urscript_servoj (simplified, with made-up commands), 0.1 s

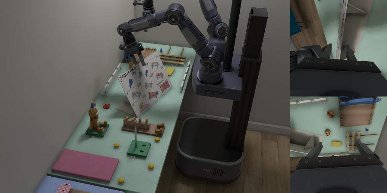R joints -30 34 -10 72 -13 82 24, 507 -82 306, 0 0 -100, 0 -100 0, 110. L joints -12 41 -17 73 -18 94 75, 466 268 215, -45 17 -88, 83 -30 -48, 43. Torso joints 460. Base. Camera 0 1951 1191, 21 -80 -57, -97 -25 0
right: servoj([-0.5276, 0.5923, -0.1786, 1.2620, -0.2287, 1.4292, 0.4203])
right: rq_move(0)
left: servoj([-0.2088, 0.7158, -0.2902, 1.2785, -0.3208, 1.6487, 1.3054])
left: rq_move(154)
set_torso([0.460])
set_base([0.000, 0.000, 0.0000])

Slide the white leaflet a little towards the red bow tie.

left: servoj([-0.2027, 0.7106, -0.2935, 1.3283, -0.3234, 1.6014, 1.3114])
set_base([0.000, 0.000, 0.0002])
